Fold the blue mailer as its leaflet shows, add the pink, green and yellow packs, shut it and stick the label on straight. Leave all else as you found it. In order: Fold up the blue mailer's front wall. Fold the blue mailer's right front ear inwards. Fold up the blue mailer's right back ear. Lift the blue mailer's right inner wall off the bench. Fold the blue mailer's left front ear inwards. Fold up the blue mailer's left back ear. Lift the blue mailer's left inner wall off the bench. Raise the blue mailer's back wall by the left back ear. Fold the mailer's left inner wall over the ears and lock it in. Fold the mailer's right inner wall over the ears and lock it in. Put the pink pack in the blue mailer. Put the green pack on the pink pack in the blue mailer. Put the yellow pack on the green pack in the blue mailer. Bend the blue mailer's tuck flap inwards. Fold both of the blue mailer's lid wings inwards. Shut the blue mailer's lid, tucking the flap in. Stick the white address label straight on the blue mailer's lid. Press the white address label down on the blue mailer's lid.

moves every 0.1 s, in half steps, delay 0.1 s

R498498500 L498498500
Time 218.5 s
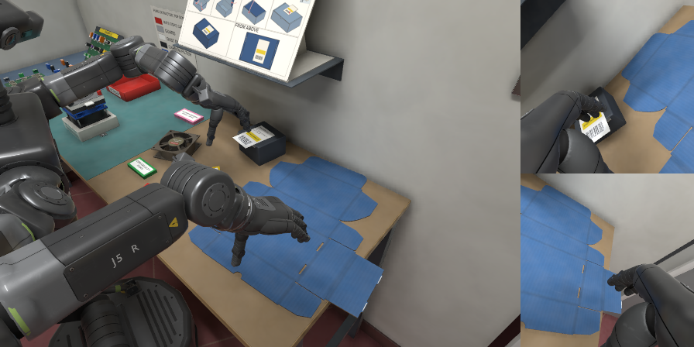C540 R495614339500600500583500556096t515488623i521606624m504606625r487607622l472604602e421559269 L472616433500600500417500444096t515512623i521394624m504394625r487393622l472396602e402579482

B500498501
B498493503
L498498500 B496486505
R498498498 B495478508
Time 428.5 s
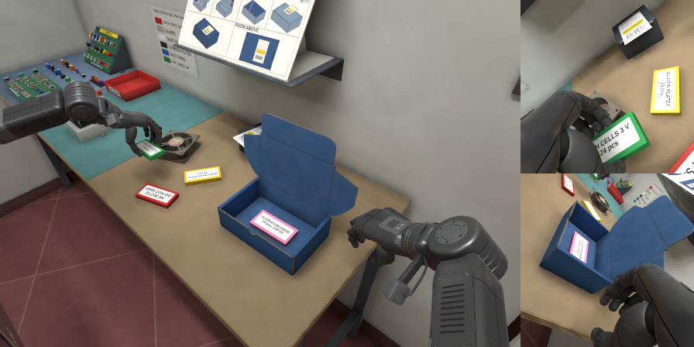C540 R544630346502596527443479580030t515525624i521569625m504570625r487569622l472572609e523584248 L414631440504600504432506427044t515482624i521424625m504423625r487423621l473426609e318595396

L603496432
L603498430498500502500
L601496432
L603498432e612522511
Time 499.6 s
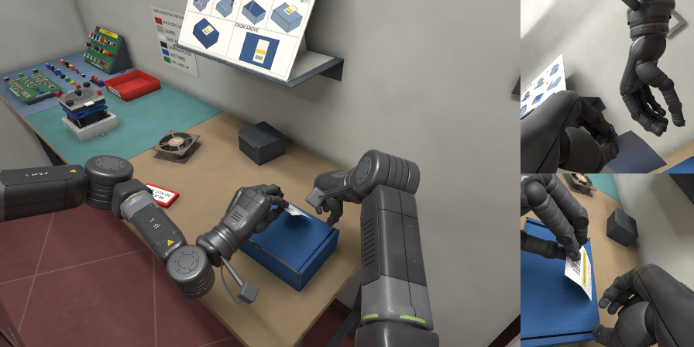C540 R527624365498600505468495595020t515529624i521565625m504565626r488565622l472567609e521594267 L503618366558550565467587463000t515460623i521449625m504447624r488452621l472451609e410611381

L496496500
hold
hold
L496498500
hold
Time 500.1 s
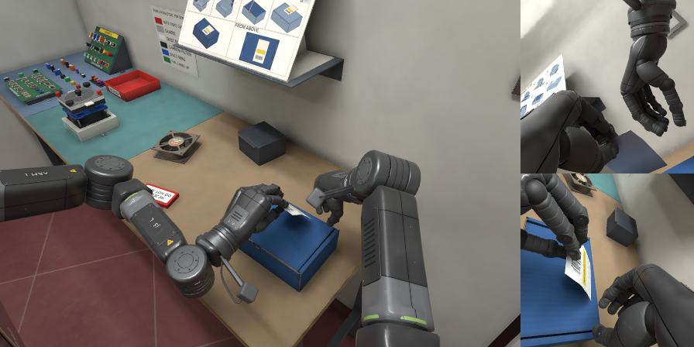C540 R527624365498600505468495595020t515529624i521565625m504565626r488565622l472567609e521594267 L503618366558550565467587463000t515460623i521449625m504447624r488452621l472451609e410611381

L498500500500498498500
L500510504495494495500
L501522506491490493500
L496534500493492493500t501492497m500505497
R492500503 L489540489498496496500
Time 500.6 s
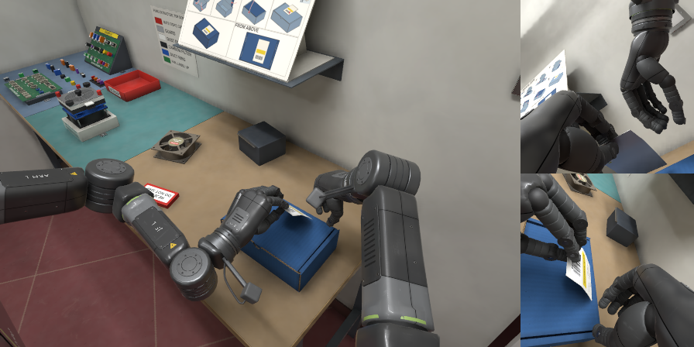C540 R527624365498600505468495595020t515529624i521565625m504565626r488565622l472567609e521594267 L503620367557550565470586460000t515460623i521449625m504447624r488452621l472451609e410613379

R471510524 L482544482
R445522547e492506535 L480544480e496522486
R431534560 L480546482
R434540558 L482546486
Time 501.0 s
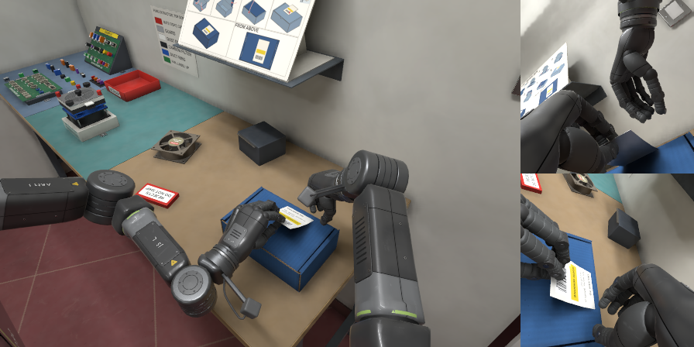C540 R522626369498600505468495595020t515529624i521564625m504565626r488565622l472567609e520594270 L501628364556550566472586458000t515460623i521450625m504448624r488452621l472451609e409618377

R451548542 L489530491e490526485
R469550526 L495512495
R485544510
R492534503 Lt501494498i499506497m500503498
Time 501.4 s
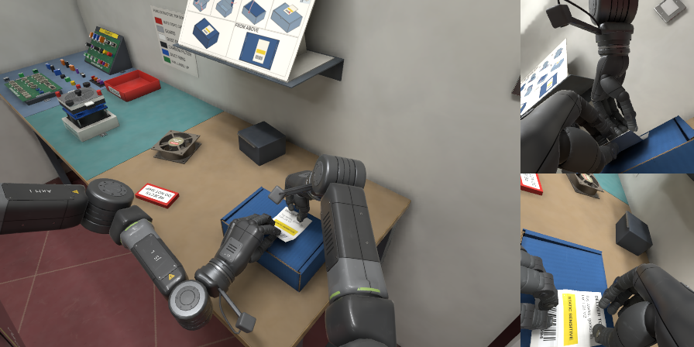C540 R513635378498600505468495595020t515529624i521564625m504565626r488565622l472567609e517598277 L499635363556550566472587458000t515460623i521450625m504448624r488451621l472451609e407622374

R498516500 Lt500498499i500502499m500501499
Lt500501500i500499500m500499500r500499500l500499500
Lt500501500i500498500m500498500r500498500l500498500
Lt500502500i500498500m500498500r500497500l500497500
